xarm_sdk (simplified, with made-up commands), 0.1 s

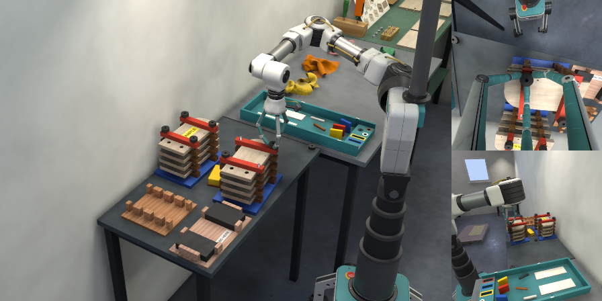R 449 -75 197, 0 0 -100, 60 80 0, 26, tips 0 -20 199, 17 9 198, -17 10 199. Base. Camera 227 1748 1437, 18 -80 -57, -98 -22 0
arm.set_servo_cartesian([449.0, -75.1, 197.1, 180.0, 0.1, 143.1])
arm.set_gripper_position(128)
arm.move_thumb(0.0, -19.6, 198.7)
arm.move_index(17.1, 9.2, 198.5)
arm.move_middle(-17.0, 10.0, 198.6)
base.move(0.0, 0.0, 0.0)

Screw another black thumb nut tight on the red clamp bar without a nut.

arm.set_servo_cartesian([448.6, -74.7, 196.4, 179.9, 0.0, 139.3])
arm.set_gripper_position(55)
arm.move_thumb(0.0, -9.7, 196.0)
arm.move_index(3.9, 1.9, 194.0)
arm.move_middle(-4.2, 2.2, 194.7)
base.move(0.0, 0.1, 0.0)
